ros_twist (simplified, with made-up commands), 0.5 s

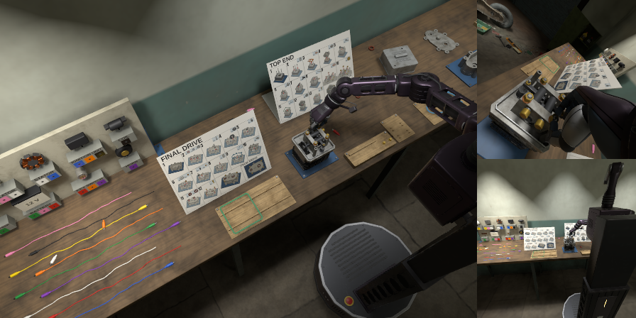R 527 72 178, 0 0 -100, 1 100 0, 4, tips 15 27 91, 15 50 92, 6 37 62, -8 34 56, -18 33 50. Base. Camera -44 699 1407, 44 -20 -88, -49 -87 -5

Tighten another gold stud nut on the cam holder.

twist: {linear: {x: -0.001, y: 0.000, z: 0.001}, angular: {x: 0.00, y: 0.00, z: -0.10}}
gripper: {position: 0.000}
thumb: {thumb_x: 0.004, thumb_y: 0.041, thumb_z: -0.020}
index: {index_x: 0.007, index_y: -0.035, index_z: -0.023}
middle: {middle_x: 0.000, middle_y: 0.000, middle_z: -0.010}
ring: {ring_x: 0.000, ring_y: 0.000, ring_z: -0.008}
little: {little_x: 0.003, little_y: 0.000, little_z: -0.007}
cmd_vel: {linear: {x: 0.000, y: 0.000}, angular: {z: 0.000}}
